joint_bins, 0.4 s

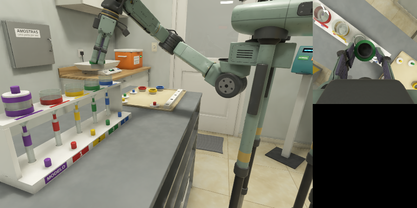R joints 4 115 -65 82 -77 100 -146, 629 392 285, 21 27 -94, 79 -61 0, 57. Torso joints 618. Base. Camera 22 837 343, 56 -77 -32, -80 -59 2

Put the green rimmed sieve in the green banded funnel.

116 120 119 127 120 120 126 108 127 128 128 128
